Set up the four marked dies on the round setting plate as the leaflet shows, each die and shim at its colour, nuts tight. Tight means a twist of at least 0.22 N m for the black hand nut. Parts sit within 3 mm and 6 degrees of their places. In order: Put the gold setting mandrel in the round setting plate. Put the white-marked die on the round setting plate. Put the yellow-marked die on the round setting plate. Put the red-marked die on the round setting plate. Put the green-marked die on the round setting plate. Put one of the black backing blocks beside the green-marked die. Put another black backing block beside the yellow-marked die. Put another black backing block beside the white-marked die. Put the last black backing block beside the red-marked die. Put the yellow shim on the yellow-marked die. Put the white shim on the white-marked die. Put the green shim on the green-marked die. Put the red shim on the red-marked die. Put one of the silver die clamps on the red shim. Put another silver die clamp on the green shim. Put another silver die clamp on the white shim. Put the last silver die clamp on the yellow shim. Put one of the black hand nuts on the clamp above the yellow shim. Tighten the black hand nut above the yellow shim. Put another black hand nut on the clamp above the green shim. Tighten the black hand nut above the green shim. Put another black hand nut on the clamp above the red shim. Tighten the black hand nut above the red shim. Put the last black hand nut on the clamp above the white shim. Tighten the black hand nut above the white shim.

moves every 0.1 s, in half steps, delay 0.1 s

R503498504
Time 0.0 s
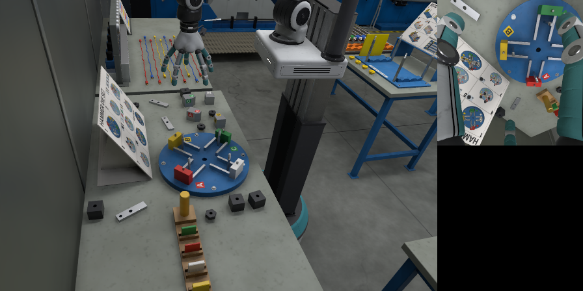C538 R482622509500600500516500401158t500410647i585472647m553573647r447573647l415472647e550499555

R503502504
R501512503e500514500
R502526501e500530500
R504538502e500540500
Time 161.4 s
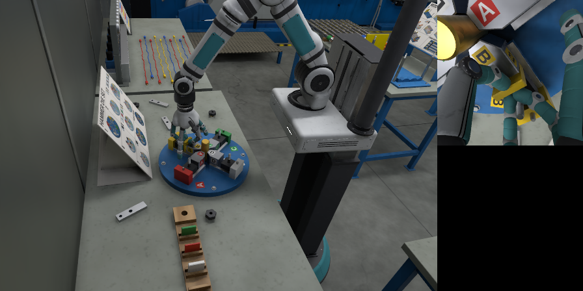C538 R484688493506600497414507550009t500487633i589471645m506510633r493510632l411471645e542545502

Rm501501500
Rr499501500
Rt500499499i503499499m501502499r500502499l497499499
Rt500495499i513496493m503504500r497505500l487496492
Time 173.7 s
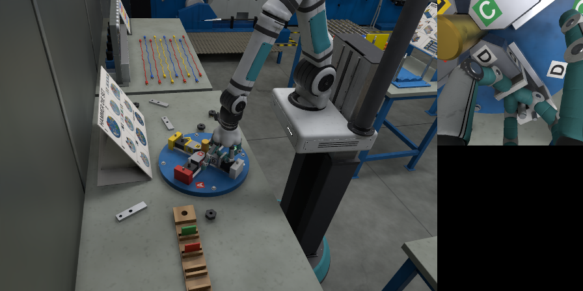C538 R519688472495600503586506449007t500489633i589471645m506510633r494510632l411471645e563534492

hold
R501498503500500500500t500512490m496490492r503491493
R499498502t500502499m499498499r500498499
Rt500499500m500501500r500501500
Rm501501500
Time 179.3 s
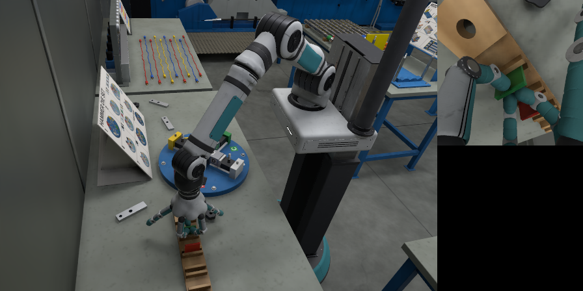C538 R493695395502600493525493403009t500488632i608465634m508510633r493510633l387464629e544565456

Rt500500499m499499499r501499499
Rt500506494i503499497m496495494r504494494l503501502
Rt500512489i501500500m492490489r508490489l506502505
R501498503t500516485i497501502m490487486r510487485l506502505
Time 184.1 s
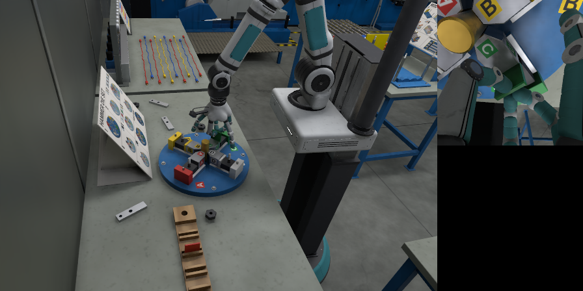C538 R512681500504600506550493586005t500490632i589471645m506509632r494509633l411471645e563533504

R501510503495500497500m495485489
R500508504494500499500
R500508504491502500500
R501510503490502501500
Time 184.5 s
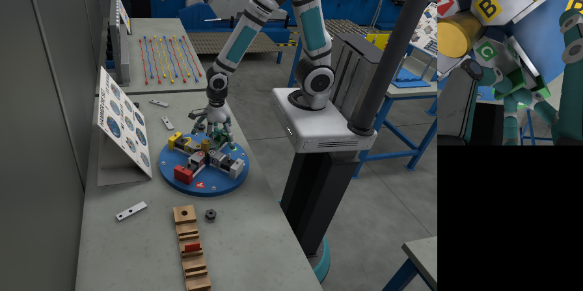C538 R512683500507600502550495586005t500490632i589471645m506509632r494509633l411471645e560534505

R501510503490500501500
R501508503492500502500
R501508503494500503500
R501506503494500503500
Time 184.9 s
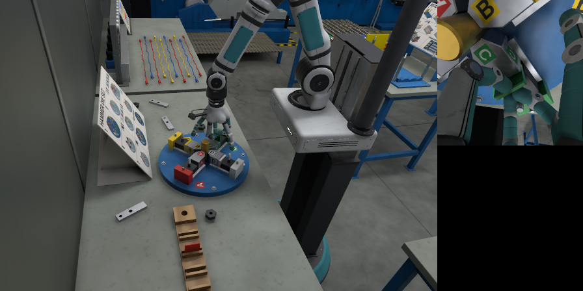C538 R512686500505600495551501586005t500490632i589471645m506509632r494509633l411471645e558535506

R498502504
R498500504498500504500
R500502500500500509500
R503504499502500513500
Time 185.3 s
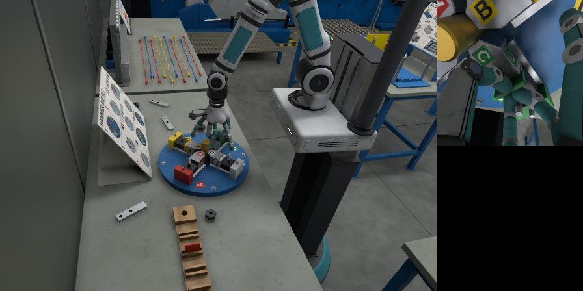C538 R511687501503600493551504586005t500490632i589471645m506509632r494509633l411471645e558535507

R505504498503500511500
R504502500501500507500
hold
Rt500516485m496485489r507484484
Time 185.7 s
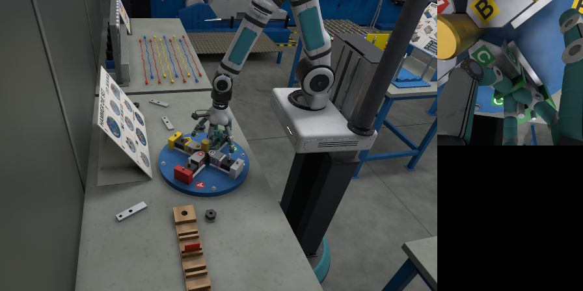C538 R512688501497600495551506586005t500490632i589471645m506509632r494509633l411471645e559534506

R500498500499500502500
hold
hold
R500500500t500510491m497491494r505489491
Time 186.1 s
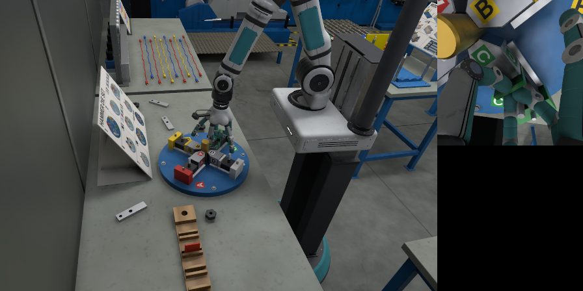C538 R512688501496600495551507586005t500490632i589471645m506509632r494509633l411471645e559534506

Rt500502499m500498499r501498499
Rt500499500m500501500r500501500
Rm501501500r499501500
Rt500499499
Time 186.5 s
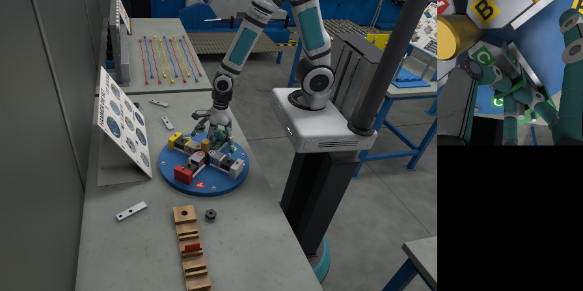C538 R512688500496600495551507586008t500489633i589471645m507510633r493510633l411471645e559534506

Rt500497500i507498496m501502500r499502500l493498497
R504498502t500494500i513496492m503505499r497505499l487496493
Rt500494501i513496492m503505500l487496492
Rt500496500i513496491m503503500l487496491
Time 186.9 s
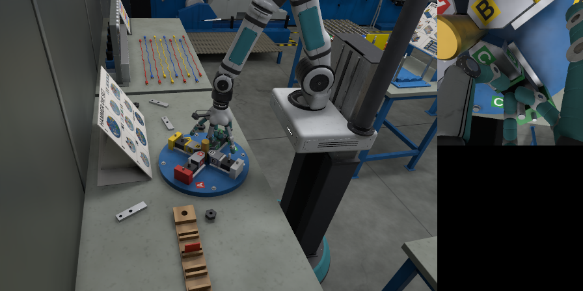C538 R512688500496600494551507586017t500483633i600468639m509513632r491513632l401468639e559534506

Ri510497492l489496492
Ri509497493
Rl494498495
Ri504499497
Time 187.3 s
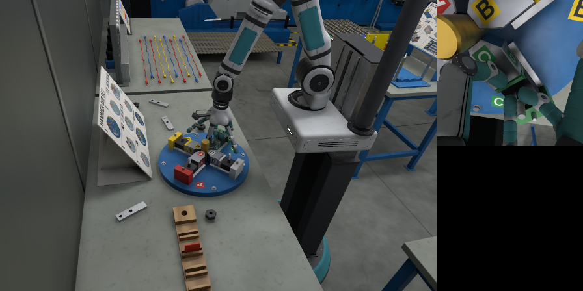C538 R512688500496600494551507586020t500482632i612464630m511515632r490515632l389464631e559534506

hold
hold
R501476498t500499500m500501500r499501500
R502452492500498500500
R503440465502492501500
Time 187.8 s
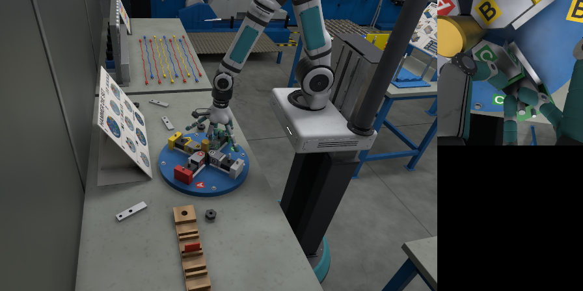C538 R512683499496600494551507586022t500481632i613464629m511515632r489515632l388464630e565532506

R504446434503486499500
R504470409503482499500
R502494396503480499500
R501508389503478499500
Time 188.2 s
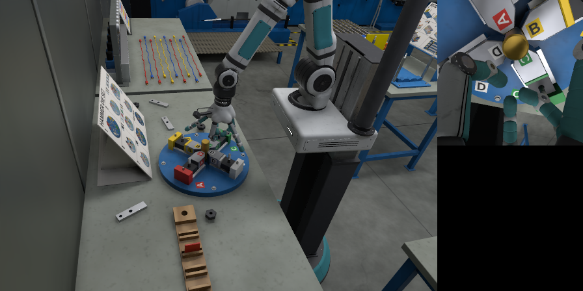C538 R513676481496600497539504592022t500481632i613464629m511515633r489516632l388464630e571530501

R503510390503478499500
R503510390503478499500
R503510390503478499500
R503510390503478499500
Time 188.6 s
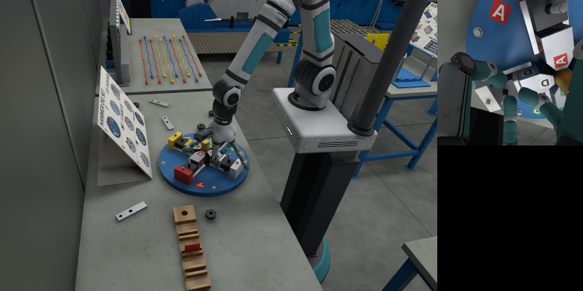C538 R513678457497600500523500597022t500481632i613464629m511515633r489516632l388464630e566534490

R501510389500478500500
R497510392501478498500
R493510391501478498500
R488510391501480498500
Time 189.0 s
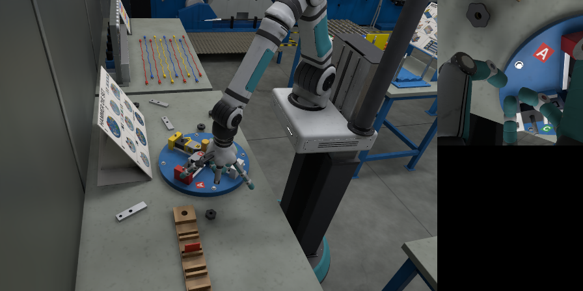C538 R513681433497600502507498600022t500481632i613464629m511515633r489516632l388464630e561540476

R483510393503480499500
R478508395503480499500
R475508395501480498500
R469506397501480498500
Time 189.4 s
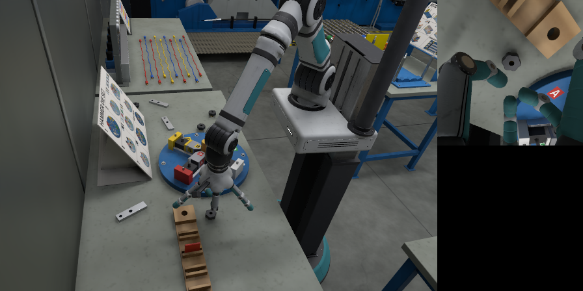C538 R508683409498600505492495600022t500481632i613464629m511515633r489516632l388464630e557550463

R464506399501482498500
R459506403500484500500
R458506414500484500500
R466504434500488500500
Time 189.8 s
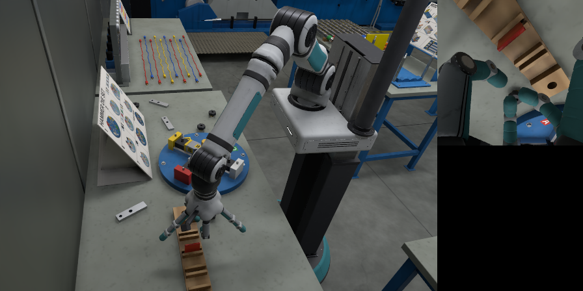C538 R500685387499600507479493597022t500481632i613464629m511515633r489516632l388464630e551564451

R476502455500492500500
R488498480
hold
R503498504
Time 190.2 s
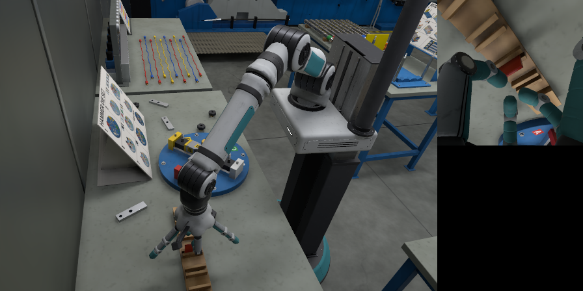C538 R497685381499600507475493597022t500481632i613464629m511515633r489516632l388464630e549570447

hold
R502500501
R500512500
R499526502
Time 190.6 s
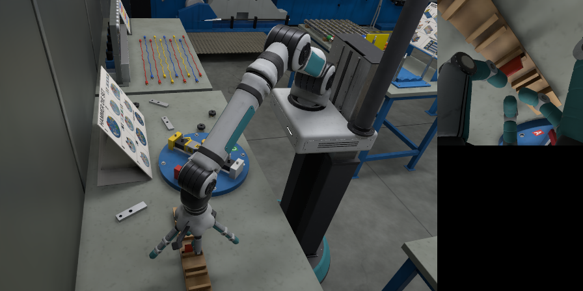C538 R497687381498600507475493597022t500481632i613464629m511515633r489516632l388464630e549570447

R501532503
R501528503
R502524501
R501518503
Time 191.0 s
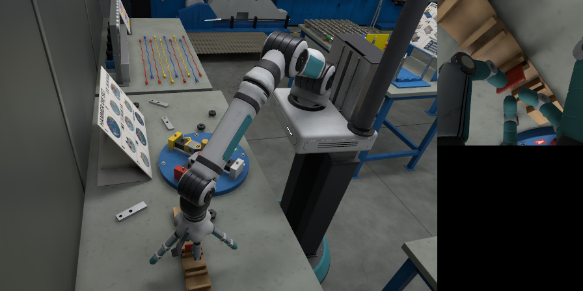C538 R496694381499600507475493597022t500481632i613464629m511515633r489516632l388464630e548574445

R501508503
hold
hold
R504498502t500502500m499499500r501499500
Rt500505500m497496500r503496500
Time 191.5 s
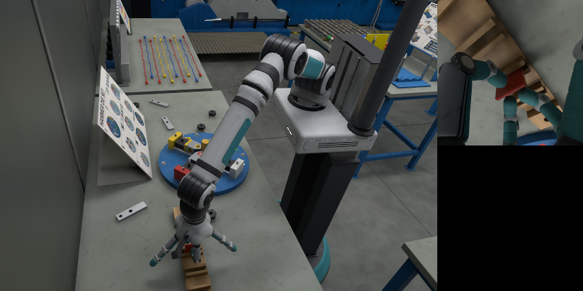C538 R496695381498600507475493597022t500481632i613464629m511515633r489515632l388464630e548575445

hold
R501498503t500505500m497496500r503496500
Rt500505500m497496500r503496500
Rt500505500m497496500r503496500
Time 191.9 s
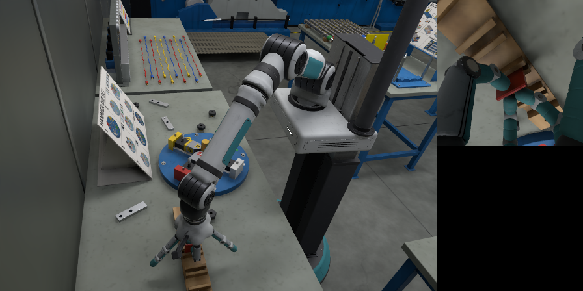C538 R496695381498600507475493597010t500488633i613464629m507511633r492511633l388464630e548575445

Rt500505500m497496500r503496500
Rt500505500m497495500r503496500
Rt500503498m498497498r502498498
Rt500509491i497501502m494492491r506493492l504501503
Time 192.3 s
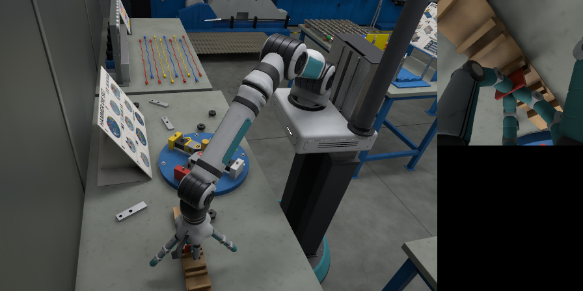C538 R496695381498600507475493597004t500491634i613464629m506508635r493509634l388464630e548575445

Rt500514485i494502505m491487485r509488486l506502505
Rt500516484i494502505m490486484r510487485l506502505
R502494501t500516485i494502505m489485485r510486486l506502505
R502476501i494502505l506502505
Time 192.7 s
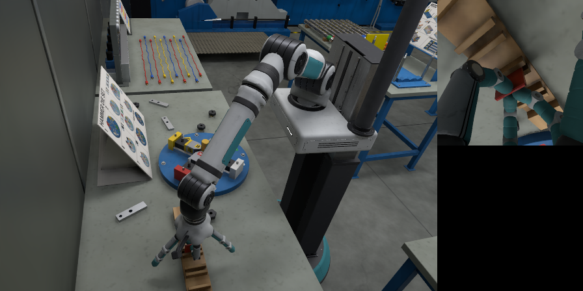C538 R496695381498600507475493597003t500492632i606466635m506509633r494509633l394466635e548575445

R504456509499494502500i494502505m490485485l506502504
R508450543498468499500i494502504l506502504
R514458583497440496500i493502504l506502504
R519466608497422496500i495501503l507502504
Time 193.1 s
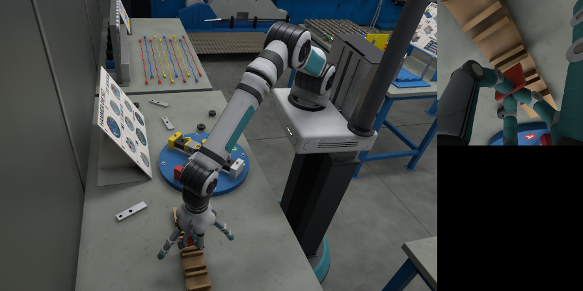C538 R498687389498600505453494588003t500492632i598468641m506508633r494509633l401468640e550564452

R523470617497414496500i494502503l507502504
R524474620499412497500i494502503
R522476619499414497500l505502502
R519478612498416499500i496501502
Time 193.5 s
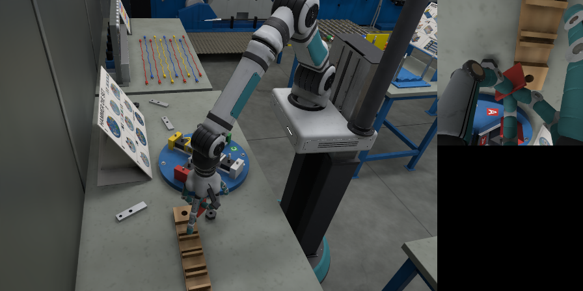C538 R502681415497600501409497542003t500492632i592470644m506508633r494509633l409470644e555548467

R516478609498418499500
R512478604500420500500
R506478601499422502500
R501478598499424502500
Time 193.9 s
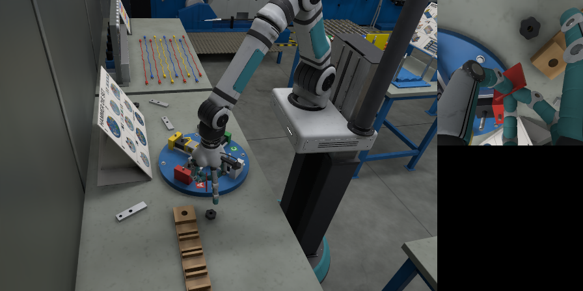C538 R504677437497600498401496483003t500492632i590471645m506508633r494509633l411471645e560539481

R491480593501426503500
R482480588501428503500
R469482583501430503500
R453484579500430504500
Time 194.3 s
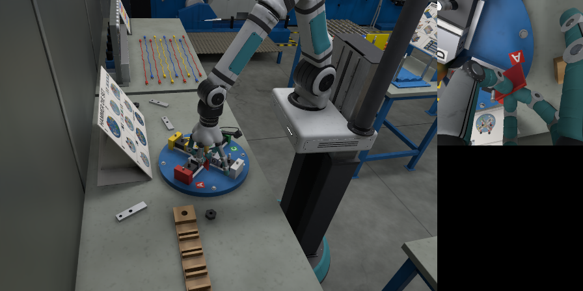C538 R499673456497600495424494435003t500492632i590471645m506508633r494509633l411471645e562535491

R450494566500438504500
R468512542501462503500
R487524520502482501500
hold
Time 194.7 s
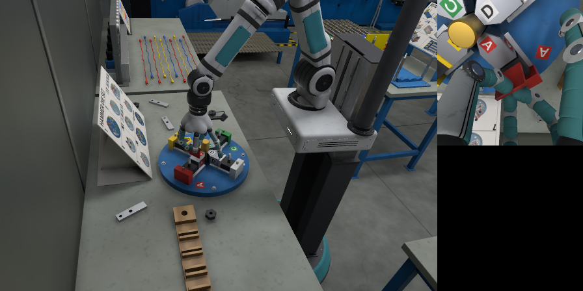C538 R492675466497600494449493414003t500492632i590471645m506508633r494509633l411471645e557536494

R501502503
Rm491484484r508485486
hold
R500500500
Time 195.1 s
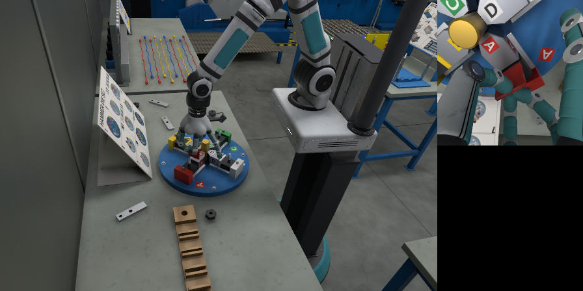C538 R492676466497600494449493414003t500492632i590471645m506508633r494509633l411471645e557537494

R498504499499500502500
R498506499
R501508498497498501500
R499508497
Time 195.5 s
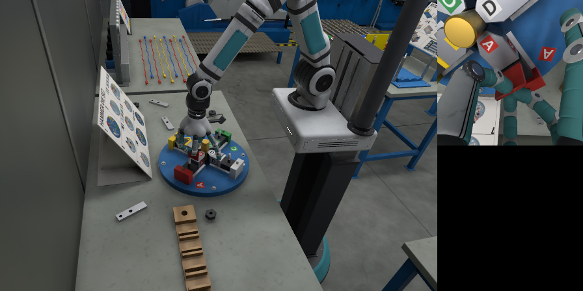C538 R491677465496600493450492414003t500492632i590471645m506508633r494509633l411471645e555537493

R500508500
R501508503
R503508504
R504506505
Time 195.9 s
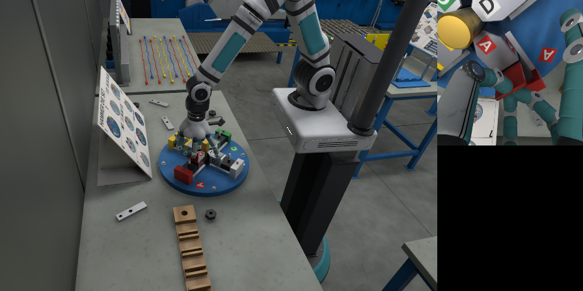C538 R491680465496600493450492414003t500492632i590471645m506508633r494509633l411471645e554538493

R504506505
R504508505501500503500
R504508502503500506500
R502508501504500505500
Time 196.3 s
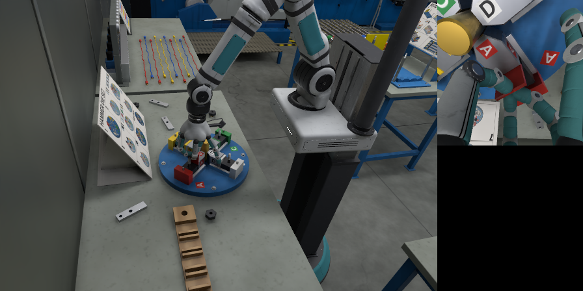C538 R491682465494600494450492414003t500492632i590471645m506508633r494509633l411471645e553539492

R502508501505500503500
R502510501506500501500
R503510499509500500500
R503510499510502499500
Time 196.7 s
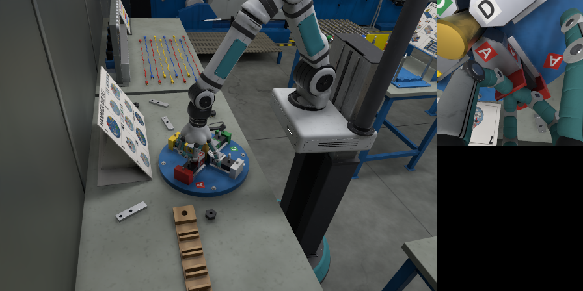C538 R491684465493600499450496413003t500492632i590471645m506508633r494509633l411471645e552540490

R502508501509502500500
R504508502507500499500
R504508502506500497500
R504504502
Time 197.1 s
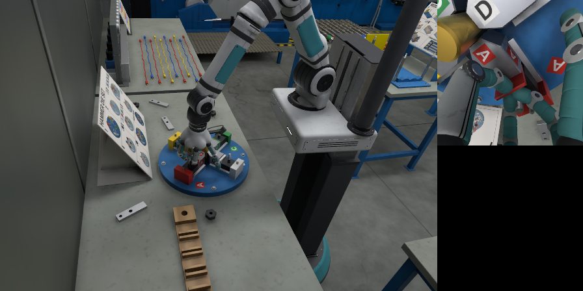C538 R491686465494600505449501414003t500492632i590471645m506508633r494508633l411471645e550542488

R506502501503500499500
R505502503500500496500
R501504503499500490500
R498504504498500487500
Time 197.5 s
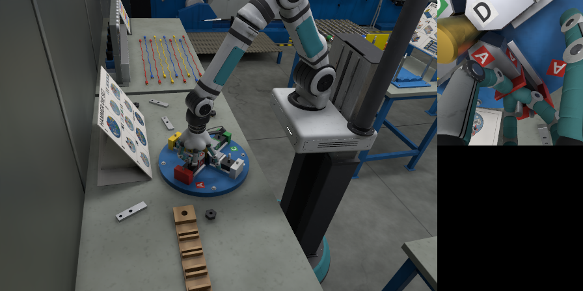C538 R491687465497600505449503414003t500492632i590471645m506508633r494508633l411471645e548543487

R498504504499500488500
R500502504m492483484r507485486
hold
hold
